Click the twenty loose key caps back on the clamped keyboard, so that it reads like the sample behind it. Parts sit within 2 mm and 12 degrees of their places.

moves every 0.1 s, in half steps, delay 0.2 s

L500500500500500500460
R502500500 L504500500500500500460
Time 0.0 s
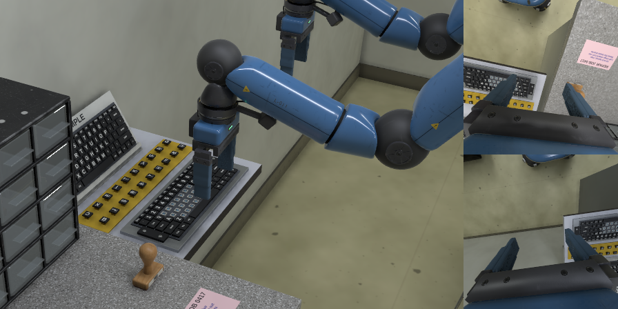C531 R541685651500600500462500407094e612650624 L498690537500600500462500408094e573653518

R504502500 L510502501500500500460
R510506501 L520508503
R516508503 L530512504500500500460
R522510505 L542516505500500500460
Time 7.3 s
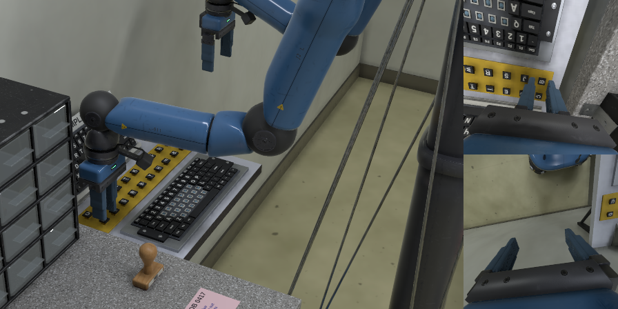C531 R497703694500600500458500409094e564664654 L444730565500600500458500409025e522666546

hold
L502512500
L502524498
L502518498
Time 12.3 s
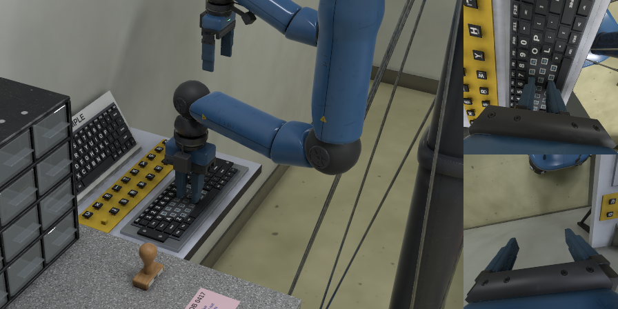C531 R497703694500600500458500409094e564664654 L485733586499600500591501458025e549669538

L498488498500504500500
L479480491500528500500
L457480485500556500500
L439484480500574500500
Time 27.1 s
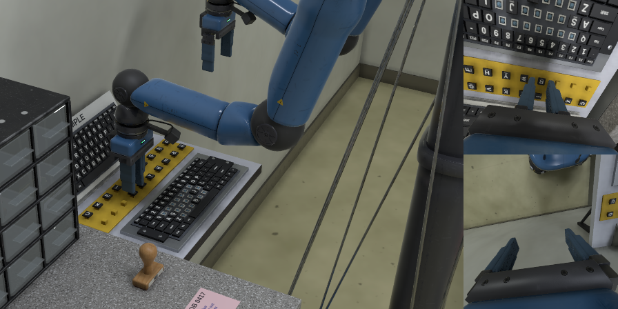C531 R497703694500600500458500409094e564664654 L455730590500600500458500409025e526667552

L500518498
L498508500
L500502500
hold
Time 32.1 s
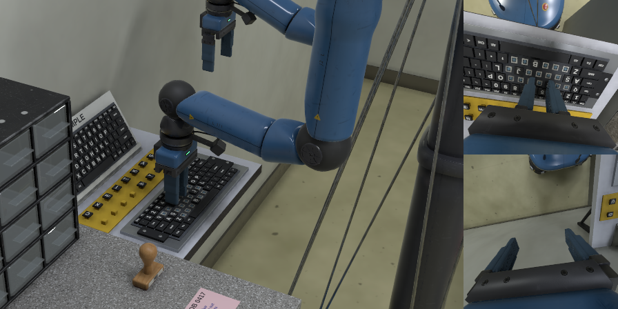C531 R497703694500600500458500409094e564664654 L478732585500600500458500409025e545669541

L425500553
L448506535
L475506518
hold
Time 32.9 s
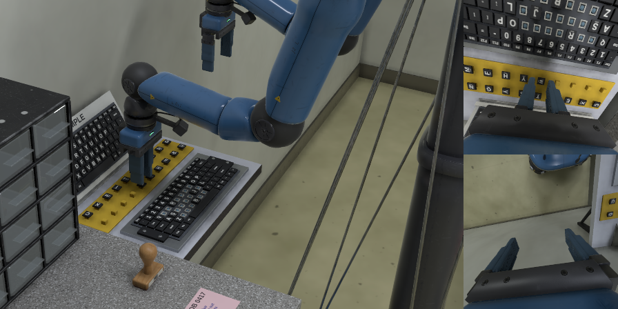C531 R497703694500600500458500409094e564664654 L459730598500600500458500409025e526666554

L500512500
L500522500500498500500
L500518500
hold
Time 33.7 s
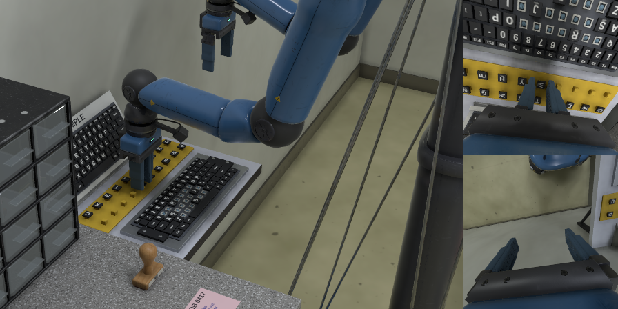C531 R497703694500600500458500409094e564664654 L459734598500600500459500409025e525666554

hold
hold
hold
hold
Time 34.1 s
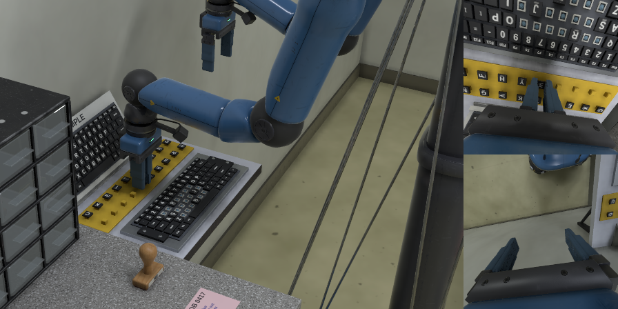C531 R497703694500600500458500409094e564664654 L459734598500600500459500409016e525666554

L500492500
L502482496500506500500
L509480483500530500500
L516484471500554500500
L523488458500572500500
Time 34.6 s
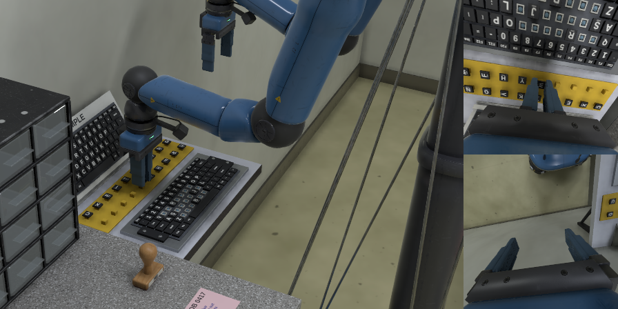C531 R497703694500600500458500409094e564664654 L459731597500600500454500411016e526666554

L527490450500584500500
L529494446500588500500
L529498448500588500500
L529502448500588500500
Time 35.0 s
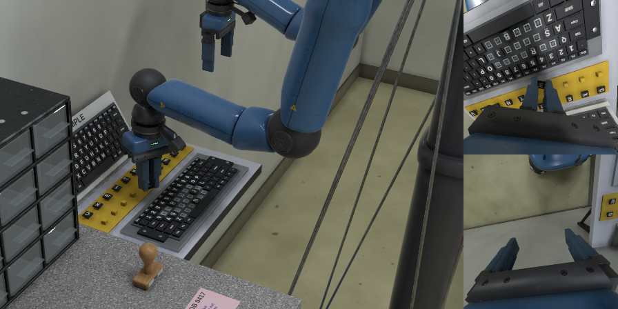C531 R497703694500600500458500409094e564664654 L465729588500600500413500451016e533668548

L527506448498586500500
L523508456498578502500
L518510467500566500500
L511508479500544500500
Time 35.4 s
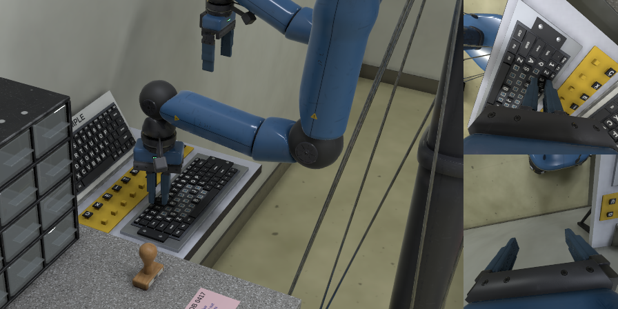C531 R497703694500600500458500409094e564664654 L471729576500600500401500515016e542669542

L505504490498520500500
L502502496498506500500
hold
hold
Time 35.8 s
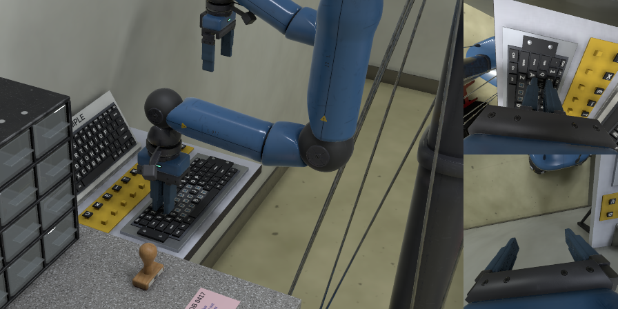C531 R497703694500600500458500409094e564664654 L473731572500600500409500541016e546669540

hold
L502504500
L502510500500502500500
L500510500
L500506502500500500509
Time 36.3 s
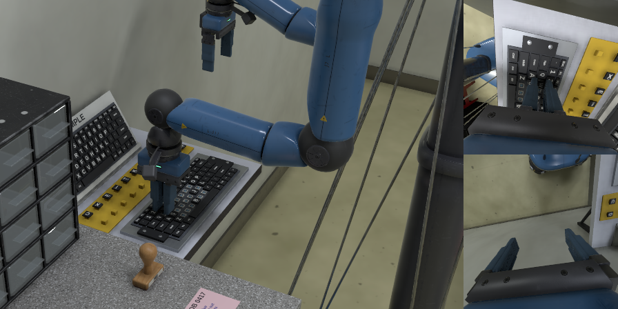C531 R497703694500600500458500409094e564664654 L473731572500600500409500542016e546669540

hold
L500500500
hold
hold
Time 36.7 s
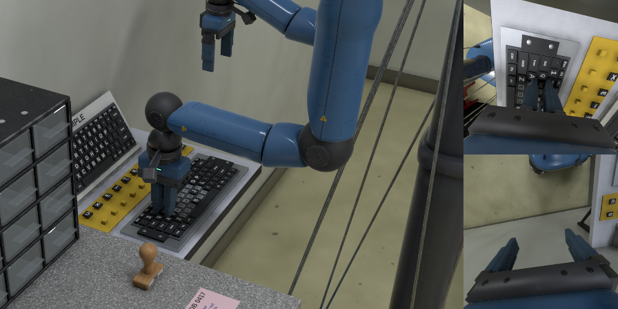C531 R497703694500600500458500409094e564664654 L473733572500600500409500542016e546669540

hold
hold
L498494500
L494490502
L484494507
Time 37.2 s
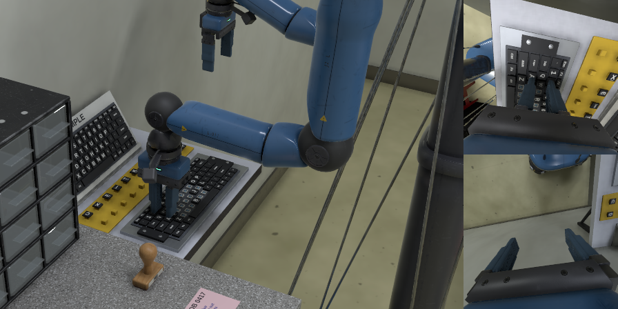C531 R497703694500600500458500409094e564664654 L473733572500600500409500542025e546669540

L479500509
L484508505
L496512502
L500508500
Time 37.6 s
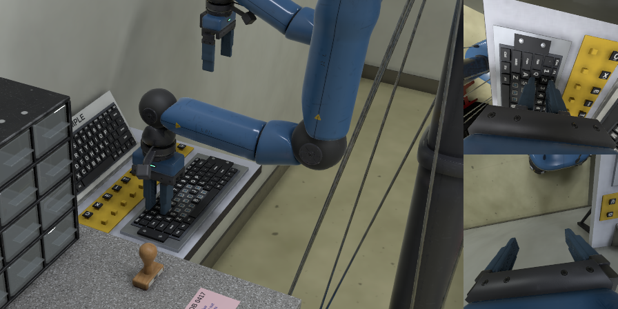C531 R497703694500600500458500409094e564664654 L470732574500600500409500542025e543669542

hold
hold
hold
L502496500
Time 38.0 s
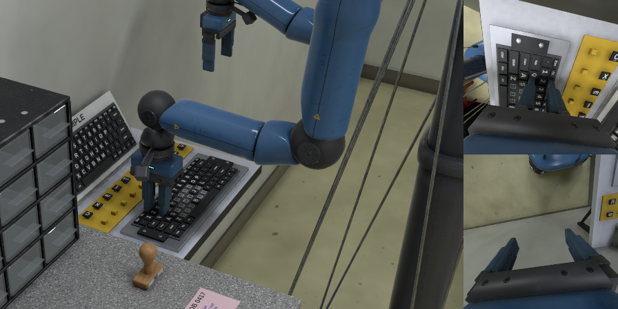C531 R497703694500600500458500409094e564664654 L469733574500600500409500542025e542669542

L500488504502494500500
L497482520502472500500
L494480536500446500500
L491484553500426500500
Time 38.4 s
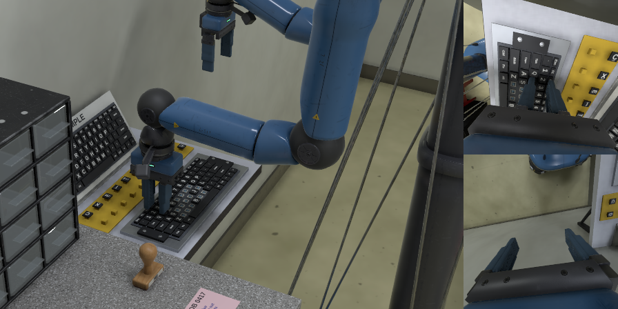C531 R497703694500600500458500409094e564664654 L469731575500600500407500537025e543669542

L488490563500416500500
L486494565500412500500
L486496565500412500500
L486500567502412500500
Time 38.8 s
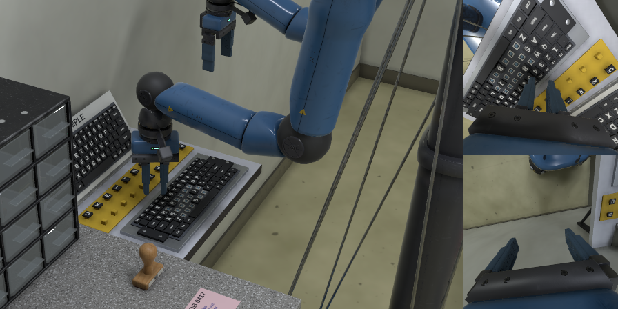C531 R497703694500600500458500409094e564664654 L467728587500600500402500481025e537669546

L486504565502412500500
L490506555502420500500
L493506543502434500500
L496504526500458500500
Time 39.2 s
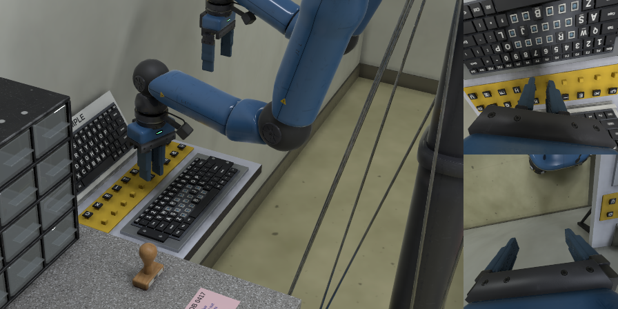C531 R497703694500600500458500409094e564664654 L464729601500600500435500424025e529667553

L497502512500480500500
hold
hold
hold
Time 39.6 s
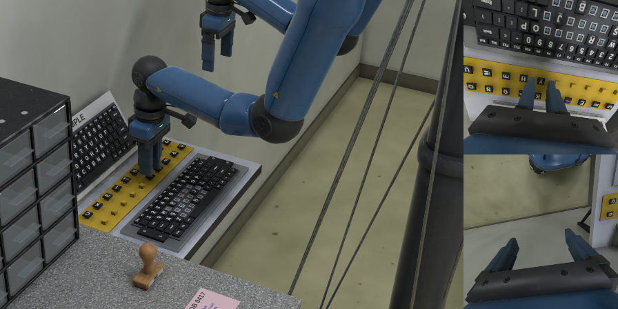C531 R497703694500600500458500409094e564664654 L463730606500600500458500409025e526666557

L502512500
L502524500500498500500
L500518500
L500508500
hold
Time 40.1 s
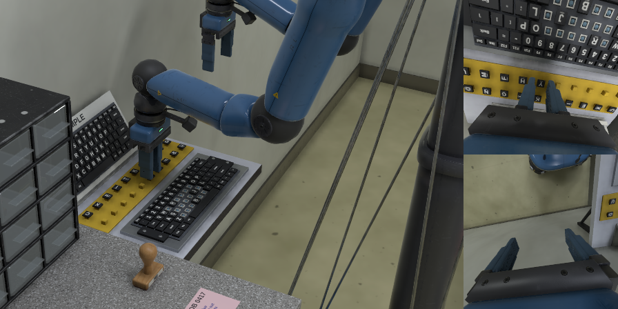C531 R497703694500600500458500409094e564664654 L463733606500600500459500409025e525666557

L500500498
L500498498500500500489
hold
hold
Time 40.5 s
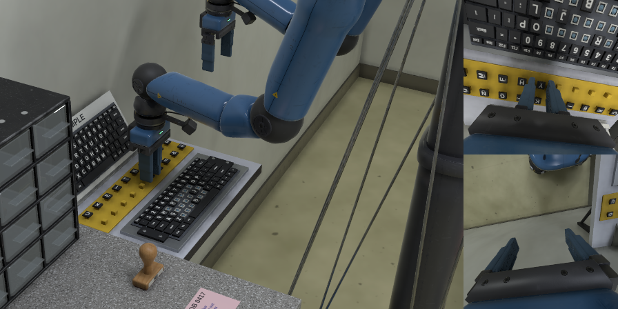C531 R497703694500600500458500409094e564664654 L463734606500600500459500409025e525666557

hold
hold
L500500500
hold
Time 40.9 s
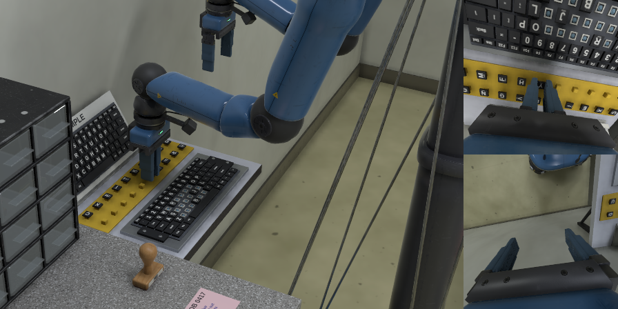C531 R497703694500600500458500409094e564664654 L463734606500600500459500409016e525666557

L500492500
L506482494
L534476470
L562476442
L574490429
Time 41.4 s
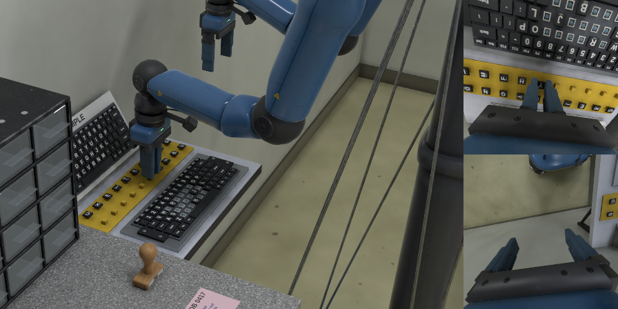C531 R497703694500600500458500409094e564664654 L464731605500600500459500409016e526666556

L572504433
L549510455
L523512478
L506508494
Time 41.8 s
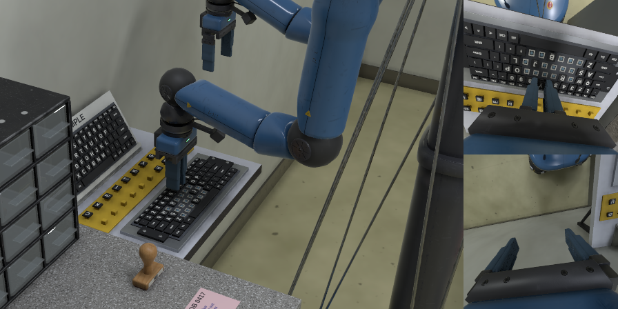C531 R497703694500600500458500409094e564664654 L479730591499600500459500409016e542669544

L502504498
hold
hold
L502504500500502500500
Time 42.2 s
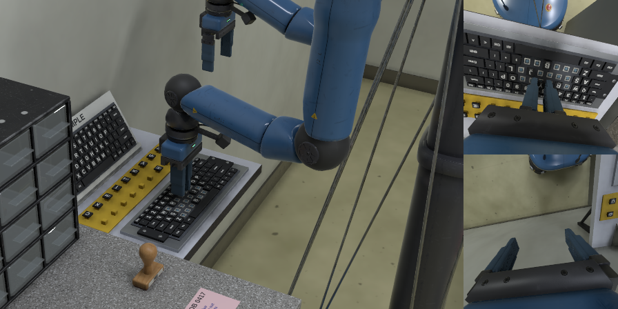C531 R497704694500600500458500409094e564664654 L481731589500600500459500409016e545669541

L500510500500504500500
L500508500
L500504500500500500509
L500504500
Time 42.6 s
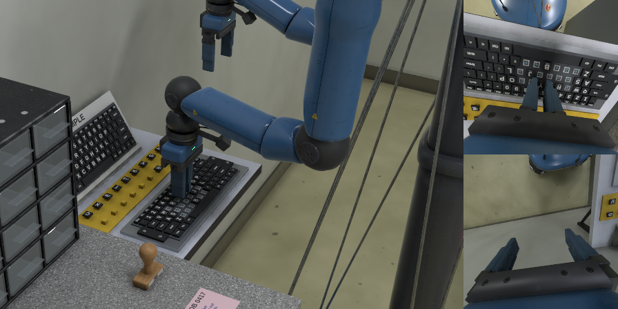C531 R497703694500600500458500409094e564664654 L481732589500600500457500410016e545669541

hold
L500500500
hold
hold
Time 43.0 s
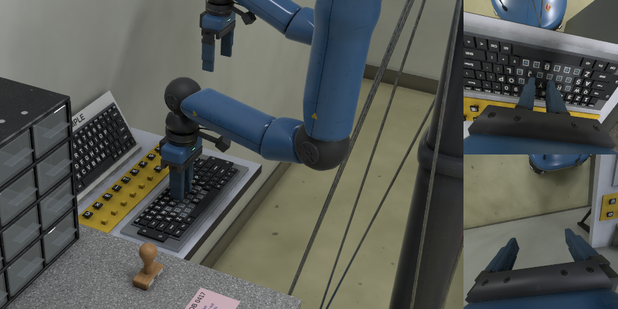C531 R497703694500600500458500409094e564664654 L481733589500600500457500410025e545669541

hold
L502494502
L502490506
L507494514
L509500521
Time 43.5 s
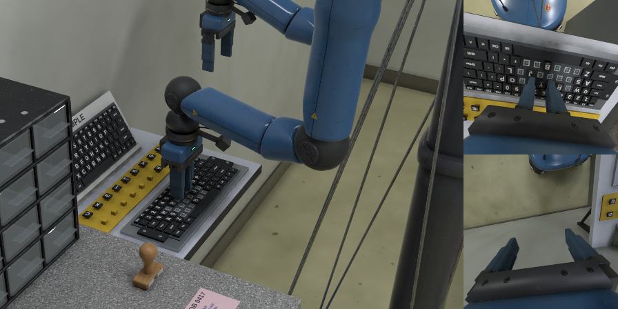C531 R497703694500600500458500409094e564664654 L481732590500600500457500410025e545669541

L507508516
L502512504
L500508500
hold
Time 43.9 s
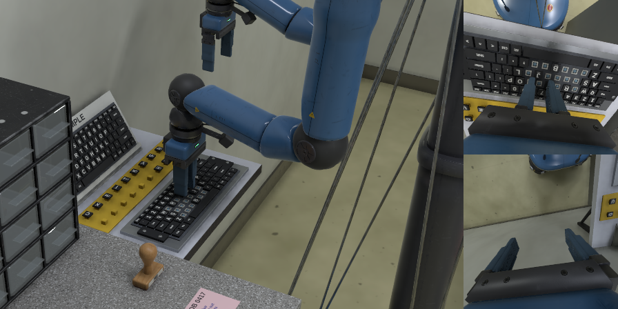C531 R497703694500600500458500409094e564664654 L483733593500600500457500410025e544669542

hold
hold
L500496498
L496488502
L483478523
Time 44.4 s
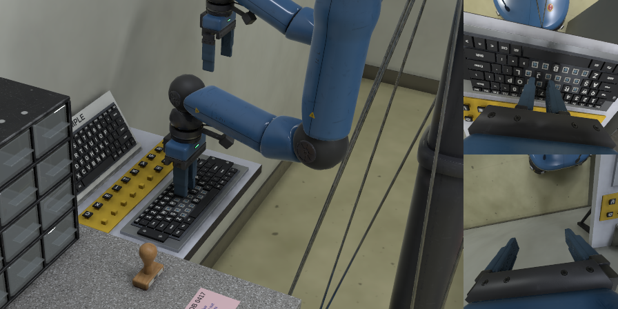C531 R497703694500600500458500409094e564664654 L483733593500600500457500410025e544669542

L467476546
L454484565
L447492576500498500500
L450500569
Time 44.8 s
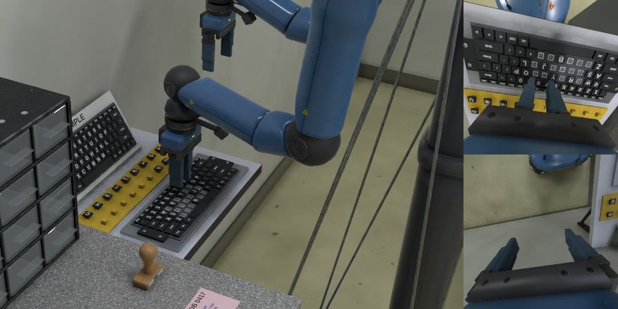C531 R497703694500600500458500409094e564664654 L479729598500600500457500410025e539669546

L461506555
L478508531
L489504513
L496502504
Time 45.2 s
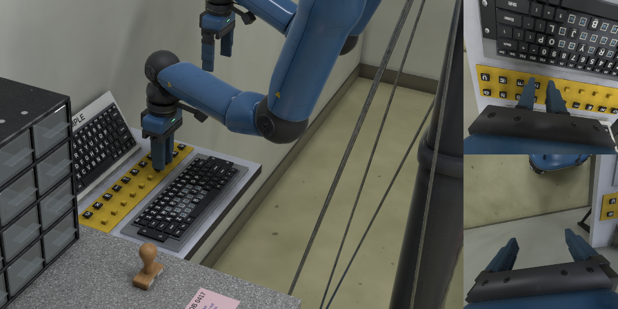C531 R497703694500600500458500409094e564664654 L468729613500600499458499409025e527666558

hold
hold
hold
hold
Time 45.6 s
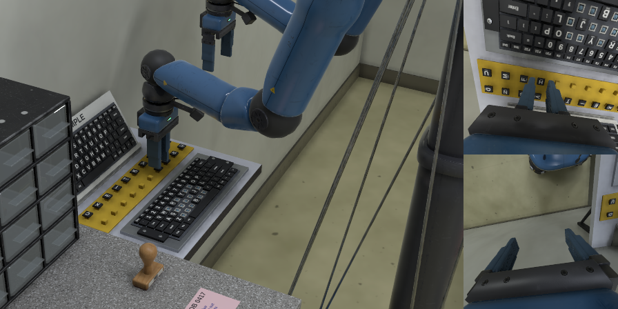C531 R497703694500600500458500409094e564664654 L467730615500600500458500409025e525665560

hold
L502512498
L502522498
L500516498
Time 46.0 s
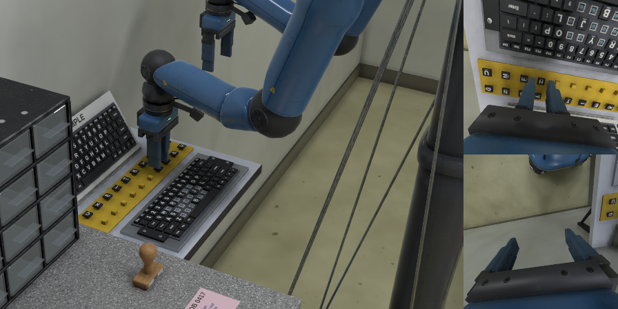C531 R497703694500600500458500409094e564664654 L467730615500600500458500409025e525665560

L498506500
L500502500
hold
L502500500500500500489
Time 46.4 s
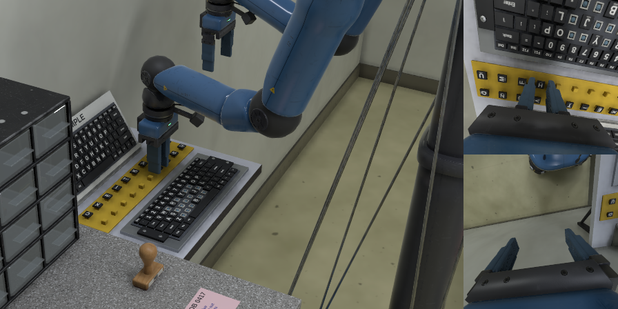C531 R497703694500600500458500409094e564664654 L467734615500600500458500409025e525665560

hold
hold
hold
L500498500
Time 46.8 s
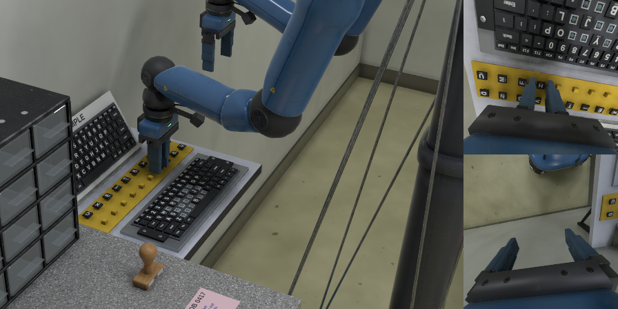C531 R497703694500600500458500409094e564664654 L467734615500600500458500409016e525665560

L500492500
L502484496
L515480479
L529480460
